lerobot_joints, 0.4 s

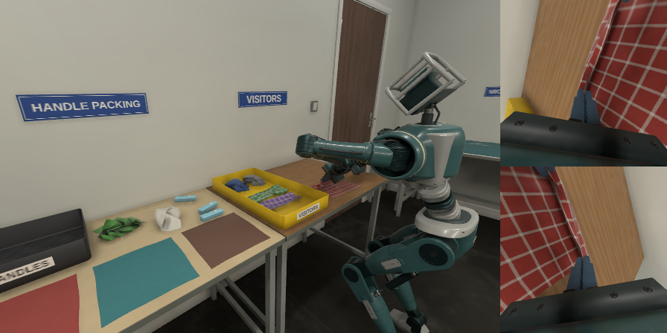R joints 83 33 -104 136 -153 90 26, 412 -75 830, 72 8 -69, 70 -17 70, 2. L joints 97 37 -119 135 -153 70 27, 427 84 822, 69 -19 -70, -72 -8 -69, 2. Torso joints 286. Base. Camera -260 1133 1287, 76 -58 -30, -62 -79 -2
{"right_j1.pos": 83.3, "right_j2.pos": 33.3, "right_j3.pos": -104.4, "right_j4.pos": 135.6, "right_j5.pos": -152.6, "right_j6.pos": 89.7, "right_j7.pos": 25.8, "right_grip.pos": 2, "left_j1.pos": 97.4, "left_j2.pos": 36.7, "left_j3.pos": -119.5, "left_j4.pos": 134.6, "left_j5.pos": -152.6, "left_j6.pos": 70.3, "left_j7.pos": 27.4, "left_grip.pos": 2, "t1.pos": 285.7, "forward.pos": 0.0, "left.pos": 0.0, "turn_left.pos": 0.0}

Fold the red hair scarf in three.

{"right_j1.pos": 83.1, "right_j2.pos": 33.5, "right_j3.pos": -104.4, "right_j4.pos": 135.7, "right_j5.pos": -152.1, "right_j6.pos": 89.3, "right_j7.pos": 25.6, "right_grip.pos": 14, "left_j1.pos": 97.4, "left_j2.pos": 36.9, "left_j3.pos": -119.6, "left_j4.pos": 135.0, "left_j5.pos": -152.0, "left_j6.pos": 70.2, "left_j7.pos": 27.1, "left_grip.pos": 12, "t1.pos": 285.7, "forward.pos": -0.1, "left.pos": 0.1, "turn_left.pos": 0.0}
